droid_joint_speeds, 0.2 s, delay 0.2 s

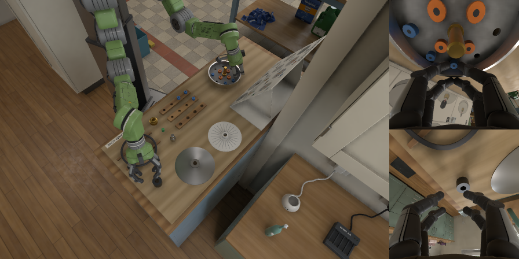R joints 49 2 57 55 146 107 55, 457 -626 979, 28 -31 -91, 74 67 0, 36, tips 18 -26 146, 18 26 147, -18 26 147, -18 -26 147. L joints -21 17 18 78 122 124 90, 598 62 922, 31 15 -94, -44 90 0, 12, tips 18 13 147, 18 -15 147, -18 -6 146, -18 6 146. Torso joints 758. Base. Camera 720 -825 1835, -18 46 -87, 92 40 2

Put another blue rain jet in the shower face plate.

[0.00, 0.00, 0.00, 0.00, 0.00, 0.00, 0.00, 0.71, 0.000, 0.000, 0.000, 0.000, 0.000, 0.000, 0.000, 0.000, 0.000, 0.000, 0.000, 0.000, 0.00, 0.00, 0.00, 0.00, 0.00, 0.00, 0.00, 0.88, 0.000, 0.006, 0.000, 0.000, -0.006, 0.001, 0.000, -0.006, 0.001, 0.000, 0.006, 0.001, 0.000, 0.000, 0.000, 0.00]
